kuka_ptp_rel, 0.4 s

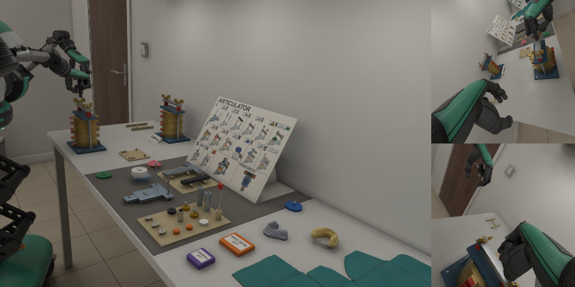R joints 144 40 -102 128 86 -42 49, 414 64 231, 15 21 -97, 59 76 26, 0, tips 21 44 80, 17 48 125, 7 44 75, -10 40 66, -22 38 60. L joints 146 102 -89 123 111 -92 -1, 369 350 263, 0 -1 -100, -86 51 0, 36, tips 15 -21 124, 24 -72 125, 7 -73 125, -10 -40 66, -21 -39 59. Torso joints 155. Base. Camera 650 -1449 513, 22 93 -31, 98 -21 6

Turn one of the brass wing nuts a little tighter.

R: PTP_REL {A1 -2.64, A2 5.52, A3 -0.19, A4 -2.45, A5 4.71, A6 -0.13, A7 -11.21}
L: PTP_REL {A1 0.00, A2 0.07, A3 0.00, A4 -0.07, A5 0.02, A6 -0.02, A7 -0.11}
L: GRIP(36.5)
